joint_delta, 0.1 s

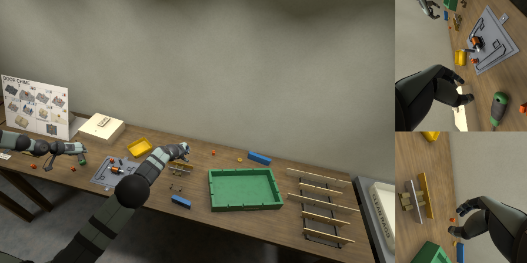R joints 115 23 20 62 19 -5 -64, 707 -359 148, 16 -44 -89, 94 34 0, 34, tips 13 16 104, 20 62 106, 6 63 105, -8 34 55. L joints 129 11 9 104 -10 14 -74, 589 154 125, 41 24 -88, -53 85 -1, 18, tips 12 -18 105, 13 -61 105, 5 -36 62, -8 -34 55. Torso joints 781. Base. Camera 122 -534 972, 67 15 -72, 26 -96 5

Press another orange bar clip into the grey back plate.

R499500500499500500500499t500500500i500500500m500500500r500500500 L524501497557565567585499t500500500i500500500m500500500r500500500
